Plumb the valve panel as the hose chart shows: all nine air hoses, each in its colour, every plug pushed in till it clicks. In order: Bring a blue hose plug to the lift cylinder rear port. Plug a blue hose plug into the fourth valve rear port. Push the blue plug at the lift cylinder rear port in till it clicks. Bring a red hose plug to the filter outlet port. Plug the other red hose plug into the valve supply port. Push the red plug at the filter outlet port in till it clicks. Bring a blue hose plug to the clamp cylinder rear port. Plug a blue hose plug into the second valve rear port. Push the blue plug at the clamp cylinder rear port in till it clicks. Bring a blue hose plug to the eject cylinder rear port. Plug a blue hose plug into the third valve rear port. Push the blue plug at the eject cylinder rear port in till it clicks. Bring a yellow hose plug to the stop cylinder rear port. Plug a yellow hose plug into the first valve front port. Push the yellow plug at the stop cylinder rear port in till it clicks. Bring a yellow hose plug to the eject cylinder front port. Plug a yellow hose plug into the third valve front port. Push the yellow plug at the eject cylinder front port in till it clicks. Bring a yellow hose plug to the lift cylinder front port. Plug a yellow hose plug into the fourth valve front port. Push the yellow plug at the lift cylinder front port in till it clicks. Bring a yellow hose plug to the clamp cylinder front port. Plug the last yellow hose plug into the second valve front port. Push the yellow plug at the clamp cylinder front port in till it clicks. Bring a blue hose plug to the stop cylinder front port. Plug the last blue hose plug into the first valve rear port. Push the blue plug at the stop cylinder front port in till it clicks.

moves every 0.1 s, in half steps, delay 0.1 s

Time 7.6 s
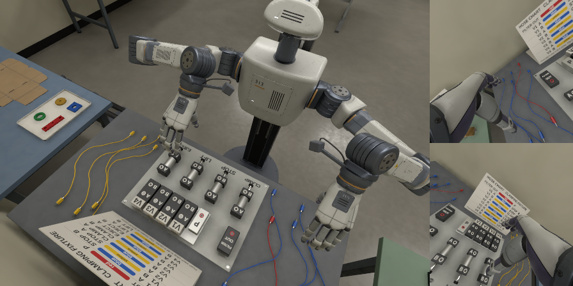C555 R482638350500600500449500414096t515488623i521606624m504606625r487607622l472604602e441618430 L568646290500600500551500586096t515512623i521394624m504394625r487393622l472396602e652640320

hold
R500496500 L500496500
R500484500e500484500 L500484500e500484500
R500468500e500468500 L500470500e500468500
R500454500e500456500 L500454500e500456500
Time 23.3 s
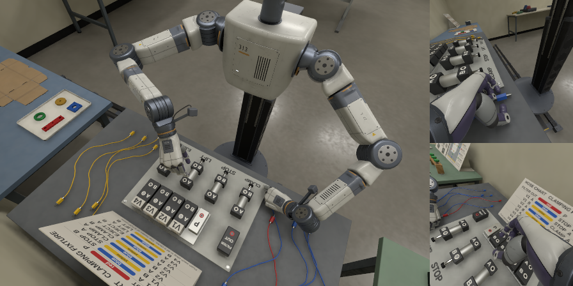C555 R482671342534594499499500400020t515522624i515571626m506544574r490540566l479539560e421633437 L572727341519587545586507449017t516475606i517431608m506456575r491459567l479461560e640653345

L514500493498486493500r499501499
L514500493499490496500
L518500492499494498500i500501499
L519500490
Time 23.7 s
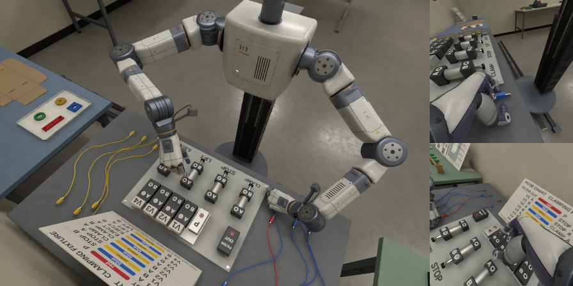C555 R482671342534594499499500400020t515522624i515571626m506544574r490540566l479539560e421633437 L575727340518587546590504456017t517475606i517430609m506456575r490460566l479461560e643651346

L519500490i500501499
L519502490
L517504492
L514506495
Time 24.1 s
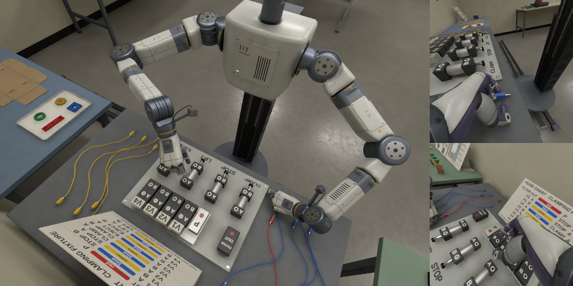C555 R482671342534594499499500400020t515522624i515571626m506544574r490540566l479539560e422633437 L578727338518587546590504457017t517475606i517431608m506456575r490460566l479461560e645650347

L509506496
L507506498
hold
L502508500t499502501i500500499
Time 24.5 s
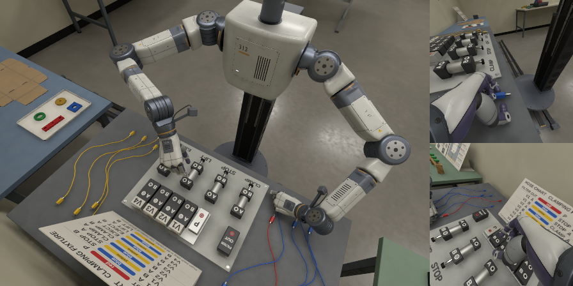C555 R482671342534594499499500400020t515522624i515571626m506544574r490540566l479539560e421633437 L580728337518587546590504457016t518474606i517431608m506456574r490460566l479461560e646650347

hold
Lt498502501
L502506500
hold
Lt499498501i501505500
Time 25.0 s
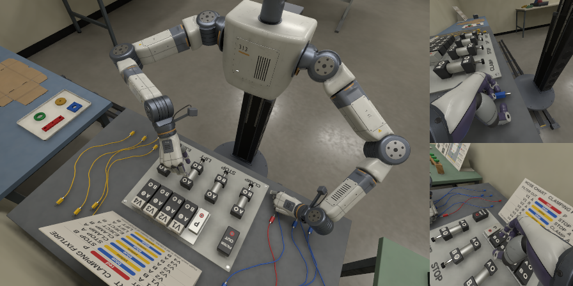C555 R482671342534594499499500400020t515522624i515571626m506544574r490540566l479539560e422633437 L580728337518587546590503457016t518474605i517431607m506456574r490460566l479461560e645650347

Lt499497501
L502504500i500499500
Lt499497501
hold
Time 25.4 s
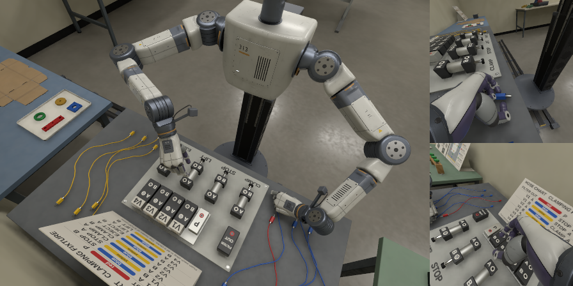C555 R482671342534594499499500400020t515522624i515571626m506544574r490540566l479539560e422633437 L580728337518587545590503457013t518472606i518432608m506456574r490460566l479461560e646650347

Lt499497500
Lt499500499i500503499l500500499
Lt500492497i502511496m500500498r500499498l500500498
Lt501484493i503518492m500500497r500500497l501500497
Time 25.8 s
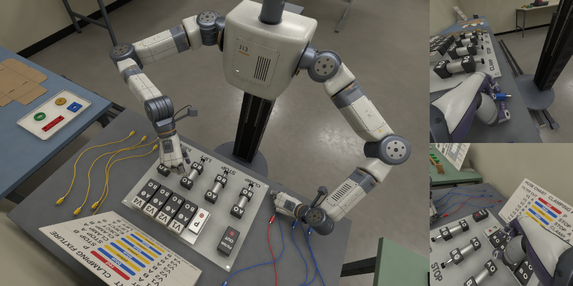C555 R482671342534594499499500400020t515522624i515571626m506544574r490540566l479539560e422633437 L580728337518587546590503457010t518470605i517433607m506457574r490460566l479461559e646650347

Lt502479489i504521488m500500497r500500497
Lt501486494i502513494m500500497r500500497l501499497
Lt501490496i502510497m500500497r500500497
Lt500495498i501506499m500500497r500500497l500500498
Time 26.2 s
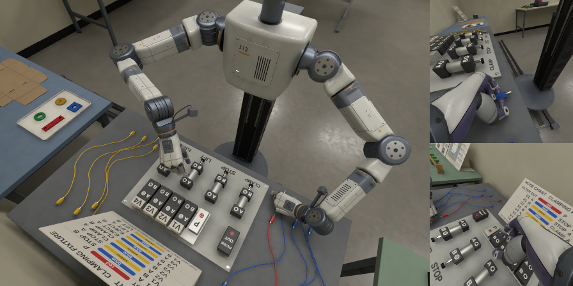C555 R482671342534594499499500400020t515522624i515571626m506544574r490540566l479539560e422633437 L580728337518587546590504457000t519463604i518440605m506457570r490460562l479460556e646650347

Lt500493496i502508497m500500497r500499497l500500498
Lt500490494i502511494m500500497l500500498
Lt500488493i502513492m500500497r500499497l500499498
Lt501486492i503515491m500500497l500499498
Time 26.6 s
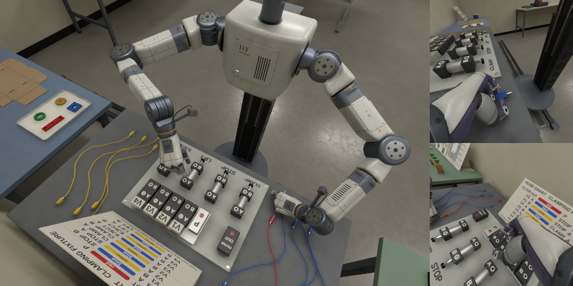C555 R482671342534594499499500400020t515522624i515571626m506544574r490540566l479539560e422633437 L580728337518587546590504457000t519463604i519439606m506456566r490459559l479460553e646650347

Lt501484490i504517490m500499498r500499498
Lt501484491i503516491l500499499
L502500499t500488494i502512494m500499498r500499498l500499499
L504498499t500493496i502508496l500499498
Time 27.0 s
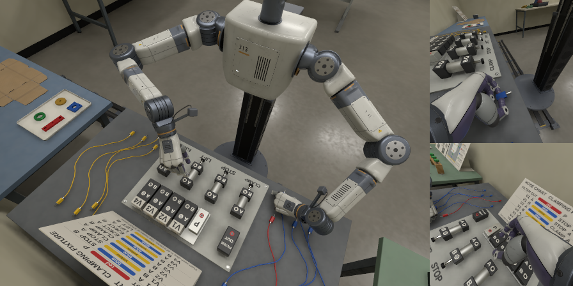C555 R482671342534594499499500400020t515522624i515571626m506544574r490540566l479539560e422633437 L580728337518587546590504457000t519463604i519440605m506456563r490458556l478459551e646650347

L513494499t500492495i502509495m500499499r500499499l500499499
L521492499t500492496r499499500
L534492496t500495498i501506497
R502500499 L543492494e519478505
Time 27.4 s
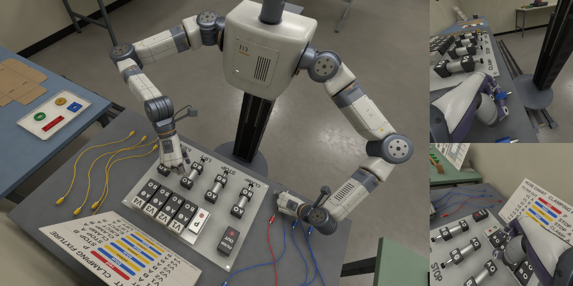C555 R482671342534594500499500400020t515522624i515571626m506544574r490540566l479539560e422633437 L583727337518587546590504457001t519463604i519440606m506455562r490457555l478457550e647648348

R507500496 L548490491t500491497i501510496e521472505
R515500491 L544484489l501501501
R527500484 L533472486
R536500478 L519458482498500501500
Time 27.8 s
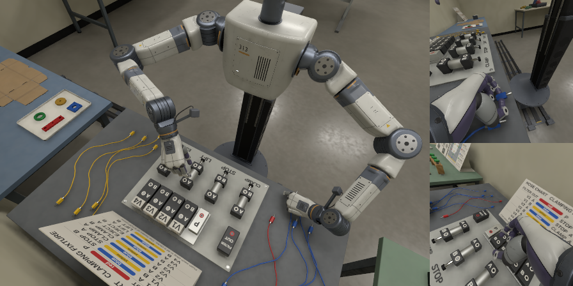C555 R484671340534594499499500400020t515522624i515571626m506544574r490540566l479539560e422633435 L592724335518587546590504457001t518463605i518440607m506454562r489457555l478458551e651644349

R549500471 L496440476490502506500
R556502467 L476426471485502511500
R553502468 L457416466478502513500
R546500473 L447412464475504516500
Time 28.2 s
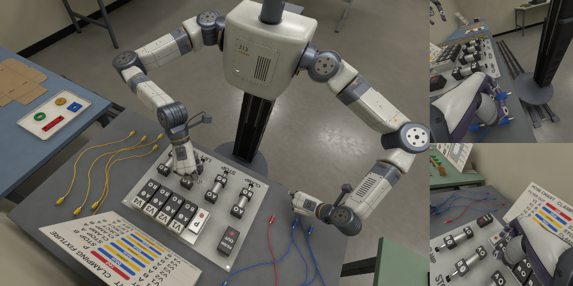C555 R494671334534594500499500400020t515522624i515571626m506544574r490540566l479539560e426635427 L590711329514591538590505456001t518463605i518440607m506454562r489457556l478458551e655638350

R532500481 L443412463473504518500
R522500487 L441410462470504519500
L449410458470504521500t501490495i502511493m500500501
L456412454472504520500
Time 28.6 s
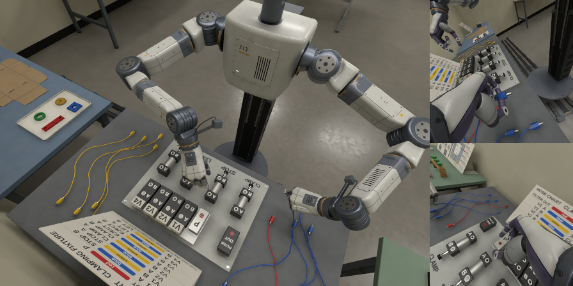C555 R500671331534594500499500400020t515522624i515571626m506544574r490540566l479539560e431635420 L578694321503598519587506452001t518463605i518440607m506454562r489457556l478458551e656633349

L464412446470504519500t502487494i503513492
L472414441470504519500t501491496i502510495
L481414435470504519500e494482490
R502500500 L489414431472504520500
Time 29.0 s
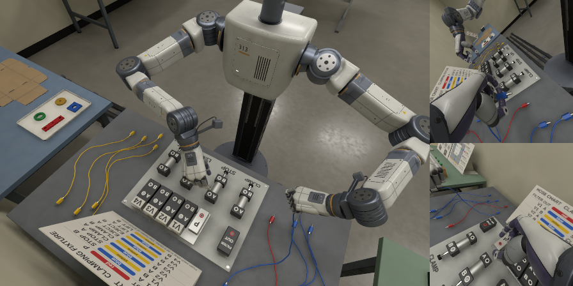C555 R500671331534594500499500400020t515522624i515571626m506544574r490540566l479539560e431635420 L571676309490599498585508448001t519463605i520440607m506454563r489457556l478458551e655630348

L491414430470504519500
L489418431472504520500
L481418435470504519500
L471420445470504519500
